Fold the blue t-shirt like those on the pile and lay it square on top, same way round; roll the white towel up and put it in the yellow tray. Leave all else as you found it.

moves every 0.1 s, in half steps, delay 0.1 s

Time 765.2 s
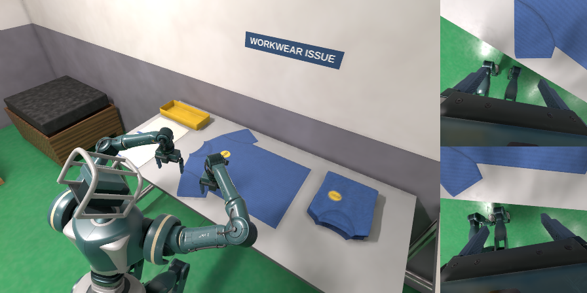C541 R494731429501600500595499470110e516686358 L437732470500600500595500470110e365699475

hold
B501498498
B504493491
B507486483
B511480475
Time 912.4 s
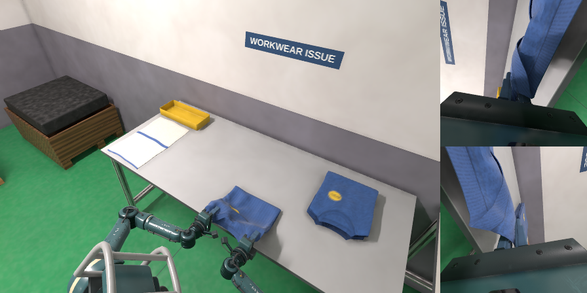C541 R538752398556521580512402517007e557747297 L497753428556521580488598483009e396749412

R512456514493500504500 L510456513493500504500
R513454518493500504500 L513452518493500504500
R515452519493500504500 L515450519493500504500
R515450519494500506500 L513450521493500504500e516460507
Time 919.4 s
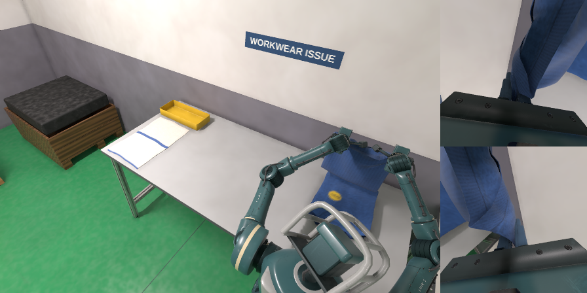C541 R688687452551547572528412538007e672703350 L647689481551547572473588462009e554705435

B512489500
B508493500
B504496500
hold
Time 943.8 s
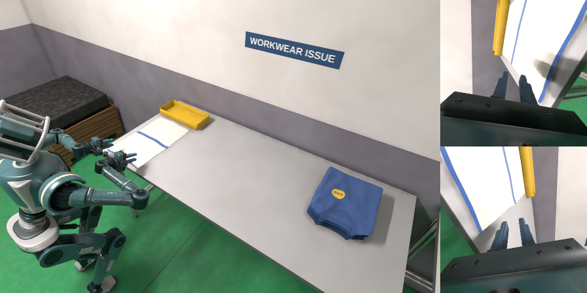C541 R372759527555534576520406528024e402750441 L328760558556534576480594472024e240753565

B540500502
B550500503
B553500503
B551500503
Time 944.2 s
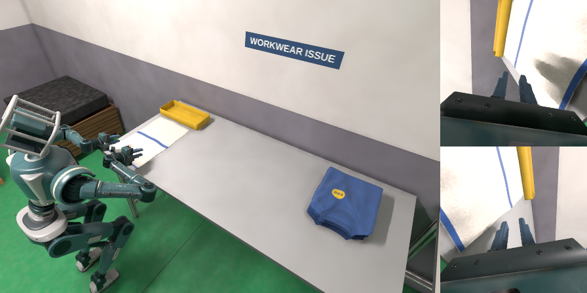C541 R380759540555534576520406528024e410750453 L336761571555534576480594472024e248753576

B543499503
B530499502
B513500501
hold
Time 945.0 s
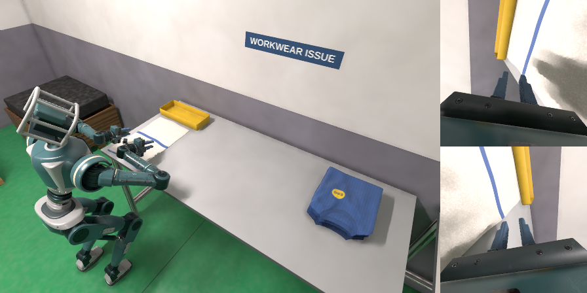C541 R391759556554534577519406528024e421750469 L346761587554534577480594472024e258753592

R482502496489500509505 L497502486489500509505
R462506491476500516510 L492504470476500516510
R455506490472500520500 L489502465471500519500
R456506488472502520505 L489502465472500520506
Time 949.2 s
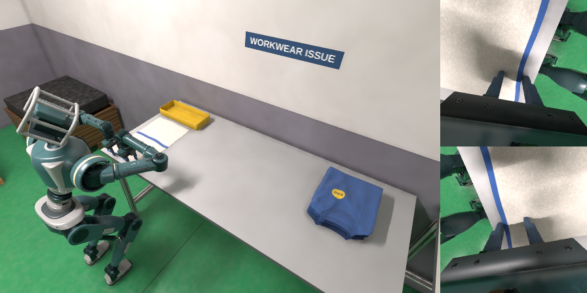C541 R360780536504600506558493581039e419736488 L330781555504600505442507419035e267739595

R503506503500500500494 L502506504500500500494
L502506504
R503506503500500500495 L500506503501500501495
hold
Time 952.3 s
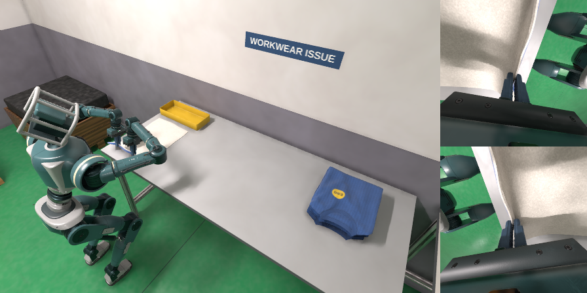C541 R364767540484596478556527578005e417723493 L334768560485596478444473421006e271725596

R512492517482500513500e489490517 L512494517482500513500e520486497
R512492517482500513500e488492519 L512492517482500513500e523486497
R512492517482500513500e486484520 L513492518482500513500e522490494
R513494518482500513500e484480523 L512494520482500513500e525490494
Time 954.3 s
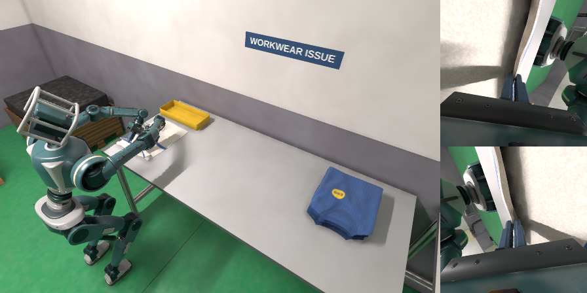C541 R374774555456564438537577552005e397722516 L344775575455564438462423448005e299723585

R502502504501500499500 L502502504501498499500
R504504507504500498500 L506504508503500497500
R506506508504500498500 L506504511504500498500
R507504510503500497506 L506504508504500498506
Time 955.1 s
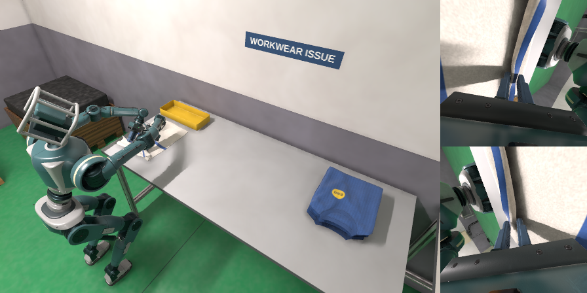C541 R376775557458568440540573555022e397722516 L346776577458568440460427444022e299723585

R506492508507500496500 L506494508506500494500
R510490515508500494504 L509492514508500494504
R512490517510500493500 L512490517510500493500
R512492517510500493504 L512490517510500493504
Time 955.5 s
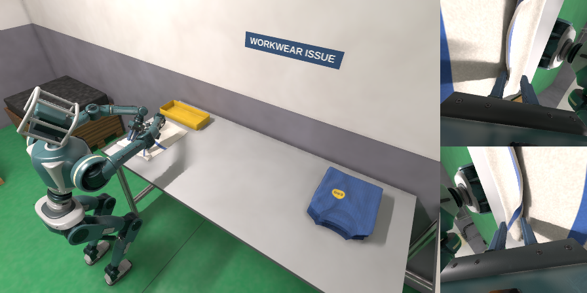C541 R377773559460572444542569559030e397720516 L347775579460572444458431441030e299721585

R512492517510500493500 L512490517510500493500
R510492515510500493509 L512490517511500491509
R507488510515500490500e512466487 L509488511515500490500
R504486507519500485509 L504484507518500487509
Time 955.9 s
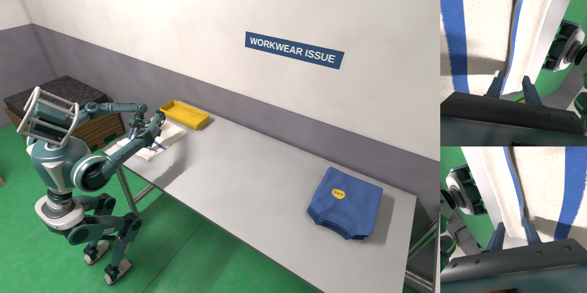C541 R379772563464578449545562564043e396717516 L349772582464579449454438436043e299718585

R503482503521500484500 L503482503521500484500e464456515
R503482503521500484510 L504482504522500485509
R504482504522500485500 L503482506522500485500
R503482506522500485510 L503482506521500484509
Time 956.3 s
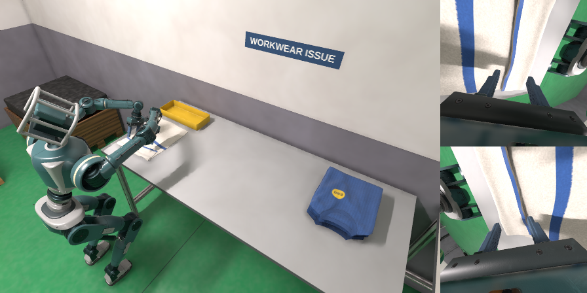C541 R380768564474589462551546572061e401708510 L350769584473589463449454428061e292710588

R503482506521500484500 L503480506521500484500
R503482503519500485507 L503480503519500485507
R497488494521500487500e513464469 L497486494519500485500
R491494486519500485506 L491494486519500485507
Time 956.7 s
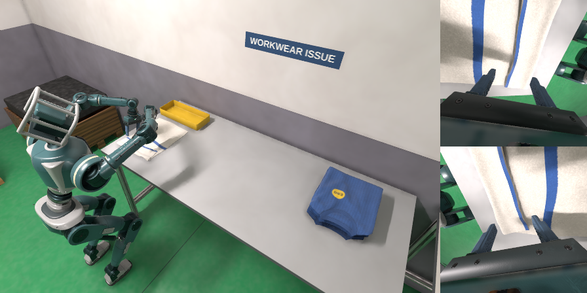C541 R381764565484596477555528578077e405701504 L351765585484596477444472422076e285703589

R488496480518502487500 L487496482518500487500e465470502
R487498482518502487507 L487496482517500488506
R487498482518500487500 L488496480518500487500
R488496483517498488500 L487496482517500488500
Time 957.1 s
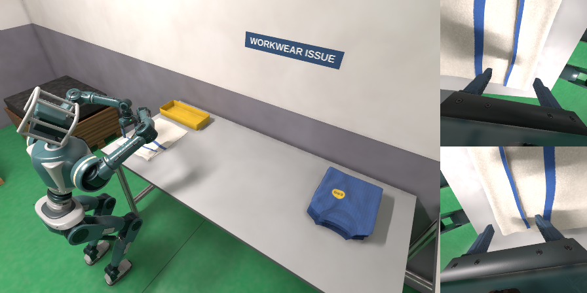C541 R378763561496600494558508581090e408692495 L348764581495600493442492419090e275696590

R494496489510500493500 L491496489510500493500
R498500496
hold
hold
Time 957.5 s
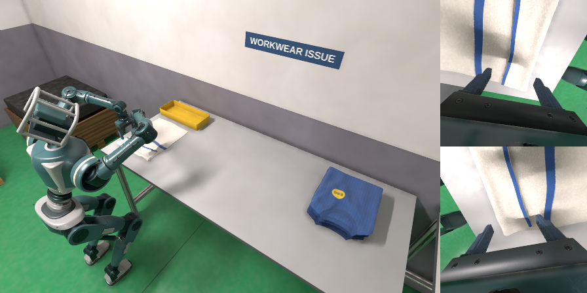C541 R377762559500600500558500581090e409690493 L347763579500600500442500419090e273694590

R497514497500500500504 L497514494
R496528496500500500507 L494530489
R497534494 L490536487
R497534494500500500504e502506504 L490534487
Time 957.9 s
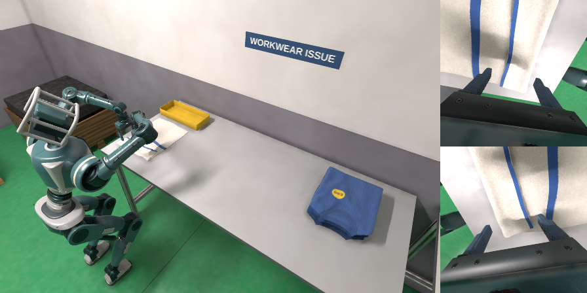C541 R376766559500600500558500581097e410693493 L346767577500600500442500419090e273696591

R497534494 L490534487
R497532494 L491532489
R497526497 L496526493e503504500
R499520499 L499522499
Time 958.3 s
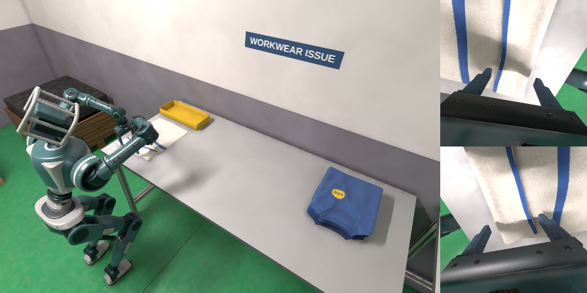C541 R376773557500600500558500581101e410694494 L344773575500600500442500419090e273698592

R500518500 L500518500
R500518500 L500518500
R500520500 L500518500
R500518500500500500494 L500518500500500500495
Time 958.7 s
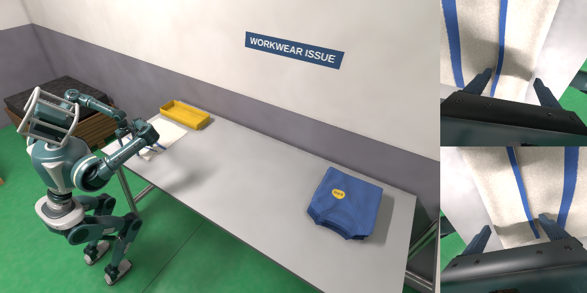C541 R376777557500600500558500582101e410696495 L344778575500600499442500419090e274699592

R499510499 L500512497
R496502496500500500488 L498504496500500500492
R496500493 L496500496
R497500494500500500482 L496500496500500500496
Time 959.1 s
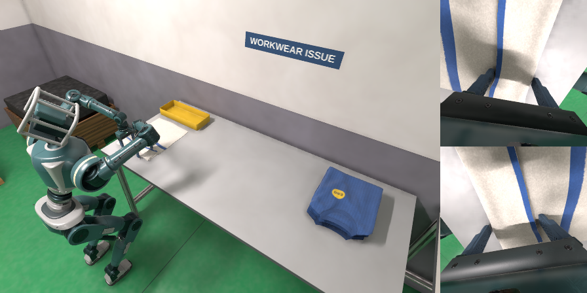C541 R375779557500600500558500582101e410697496 L344780574500600499442500419080e274700592

R497500494 L497500494
R497500494500500500487 L498500496500500500496
R497500494 L497498497
R496500496500500500493 L497500497500500500494
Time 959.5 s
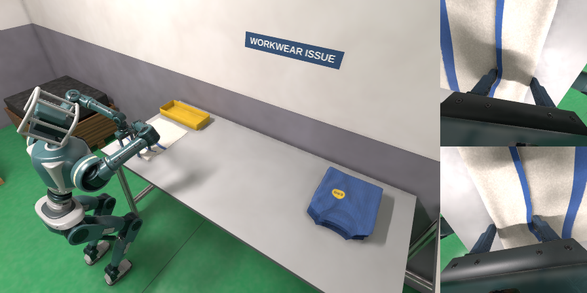C541 R374779556500600500558500582078e411697495 L343780573500600500442500419072e274700592

R496500496 L497500494
R497500494500500500494 L497500494500500500496
R497500494e496492502 L496500496
R497500494500500500494 L497500497500500500496
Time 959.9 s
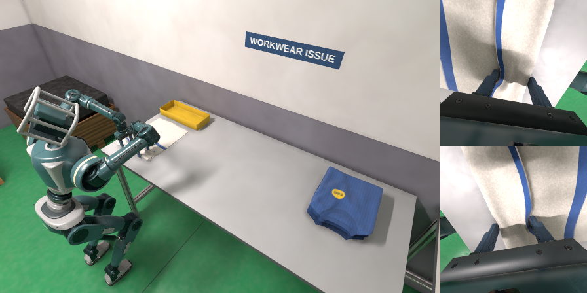C541 R374779555500600500558500581065e411697495 L342780572500600500442500419062e274700592

R494500494 L497500497
R497500494500500500495 L498500496500500500495
R497498494 L498500496
R496500496 L497500497
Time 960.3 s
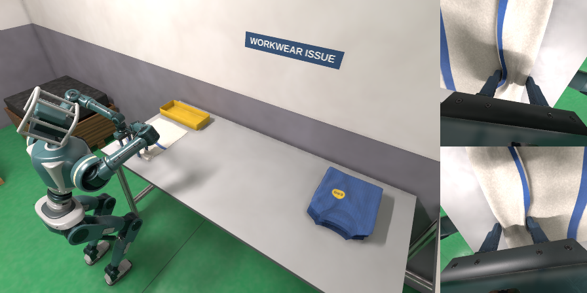C541 R373779553500600500558500582054e410695494 L342780571500600500442500419053e273700592

R497500497 L497500497
hold
hold
L500500500500500500504
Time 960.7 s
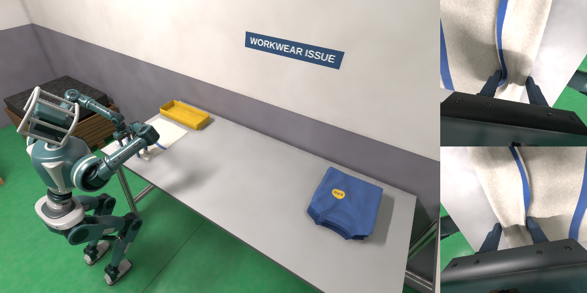C541 R372779553500600500558500582054e410695494 L341780571500600500442500419053e273700592

R500500500500500500493 L500500500500500500493
R499500499 L499500499
R496500496500500500490 L498500496500500500490
R497500494 L497500494500500500494
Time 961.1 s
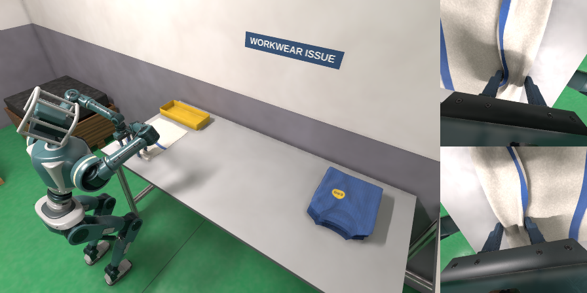C541 R372779553500600500558500582047e410695494 L341780571500600500442500419046e273700592

R497500494500500500492 L497500494500500500490
R497500494 L496498496
R496500496500500500494 L496498496500500500494
R496500496 L497500494
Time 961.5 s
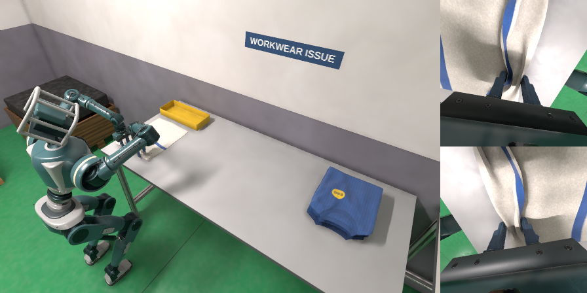C541 R371779551500600500558500582029e411695494 L340780570500600500442500419028e273699592

R497500494500500500493 L497500494500500500493
R497500494 L497500494
R496500496500500500492 L496500496500500500493
R496500496 L496500496
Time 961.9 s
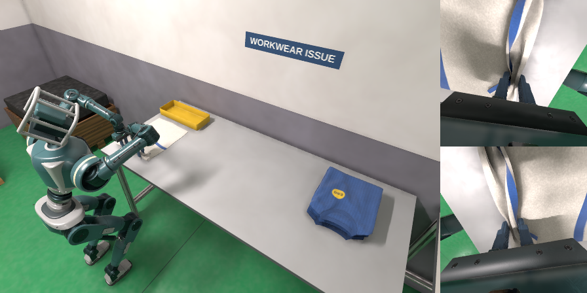C541 R371779550500600500558500582020e411695493 L340780569500600500442500419020e272699592

R497500494 L496500496
hold
hold
R500500500500500500496
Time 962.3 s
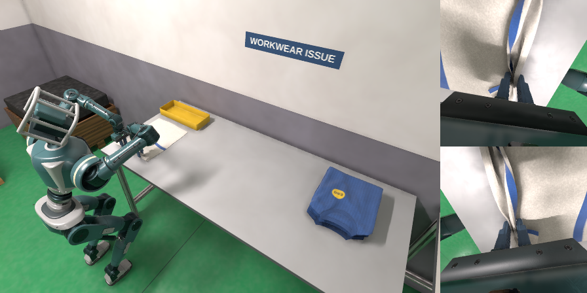C541 R370779549500600500558500582014e411695493 L339780568500600500442500419015e272699592

R500500500500500500509
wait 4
R500500500500500500497
R499498499 L501498501
hold
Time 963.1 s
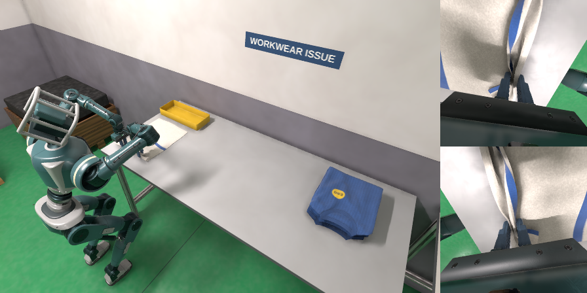C541 R370779549500600500558500582015e411694493 L339780568500600500442500419015e272699592

hold
R497496494 L497496494
R496494490 L494494492
R493492490 L491492489e500486494
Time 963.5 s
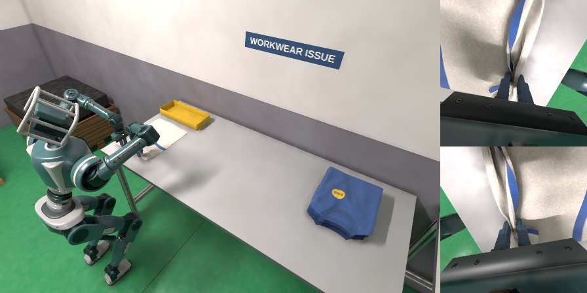C541 R369779549500600500558500582015e411694493 L339780568500600500442500419015e272699592

R493492490 L491492489e496486496
R491490489 L493492490
R491490489 L493490490499500501500
R491490486493500504500 L491490486494500506500
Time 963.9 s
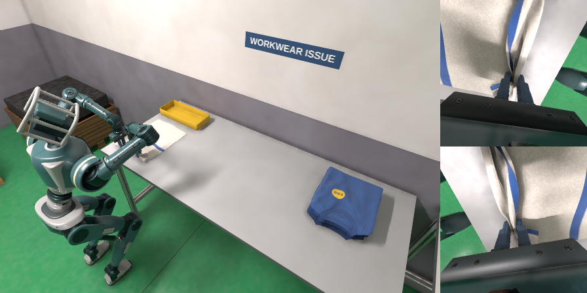C541 R368777546500600500558500582015e411692491 L337778565500600500442500419015e271696591

R490490485486500509500 L488490483489500509500
R488490483485502510500 L488490483485500510500
R488488486483500512500 L490488485483500512500
R496486496481500515500e500506506 L496488493481500515500
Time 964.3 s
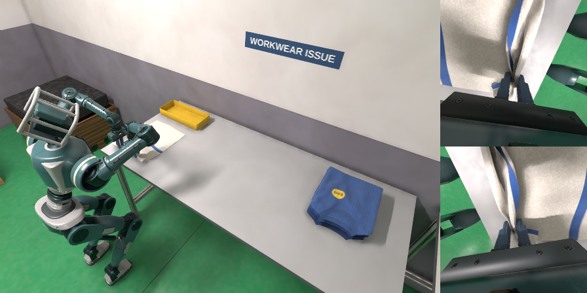C541 R365774543494599491558511581015e412694491 L335775562494599491442489419015e271698592

R502486504478500517500 L503488506476500516500
R506486508476500516500 L506488511476500516500
R507486510476500516500 L507488510476500516500
R507486510478500517500 L507486510476500516500
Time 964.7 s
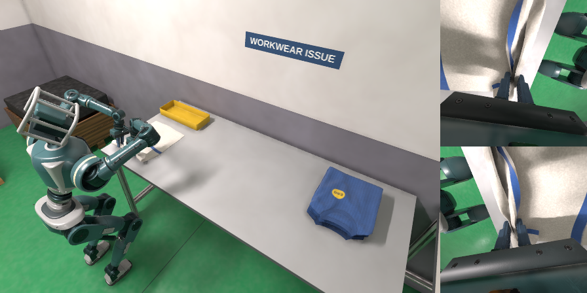C541 R366772543483596477556528578014e411697494 L335773562484596477444472422015e273701593

R507488510478500517500 L506488511478500517500
R507494513481500515500 L507494510481500515500e528516497
R507500513482500513500 L507502510483500512500e525516497
R507502510483500512497 L506504511485500510500e525520497
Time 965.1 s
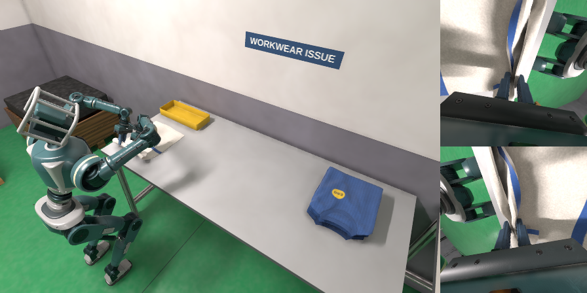C541 R367769546472588462551547572014e410702499 L337770564473588461449452428015e278705592

R507504510485500510500 L506506511485500513500
R507504510485500510500 L507504510486500512500
R507504510485500510500 L507504510485500510500
R509504511485500510497 L507502513485500510500
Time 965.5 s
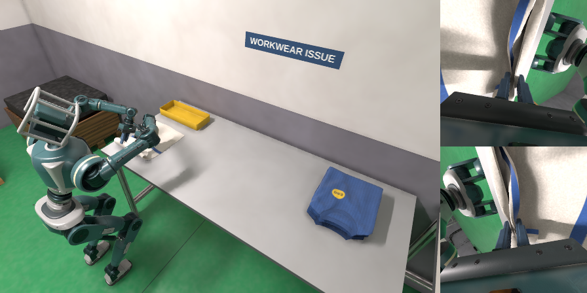C541 R369770548465580451546560565012e408708504 L338771567465580451454440435015e284710592

R507504513485500510500 L506504511485500510500
R506508508486500509500e482522522 L506510508487500510500
R503512506489500509500e483520520 L506514506489500509500
R506516506490500507500 L504516504490500507500
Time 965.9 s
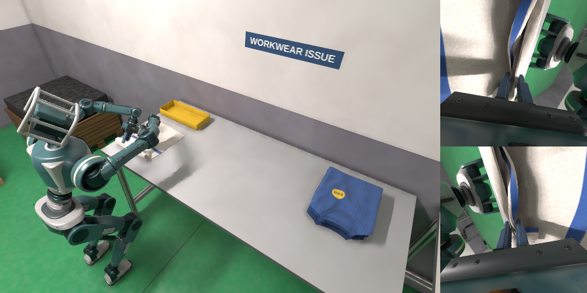C541 R371772550459570442541571557010e403715510 L340773569459570442459429443016e291717590

R506516506490500507500 L503516506490500507500
R504516507490500507500 L503514506490500507500
R503514506492500506500 L503514506492500506500
R503508503494500503500 L502510504496500504500
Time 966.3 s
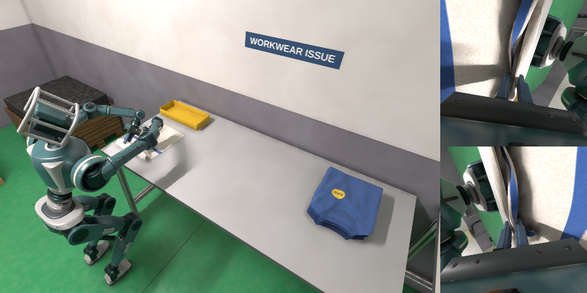C541 R372775552455564438537577552010e400720513 L341776570456564437463423448015e294722588

hold
R500500500
hold
R500500500500500500518 L500500500500500500513
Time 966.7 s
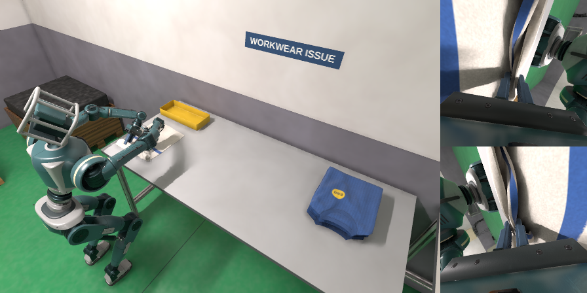C541 R372776552454562436536579550010e399722514 L341777571454562436465421450015e296723587

R497496497 L499496499
R496492496500500500519 L498492496500500500514
R503492503506500497500 L503496503506500494500
R512496514514500491507 L510500515513500490505
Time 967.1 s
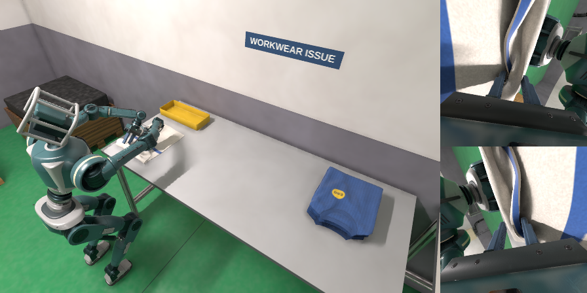C541 R372775552455563437537577551034e400720513 L341775570455563437463422449034e295722588

R513498518518500487500 L513500518518500487500e492474503
R510500515519500485505 L512500517521500487505e489464503
R509500514519500485500 L510498515522500485500e483466506
R509498514519500485503 L509498514521500484503
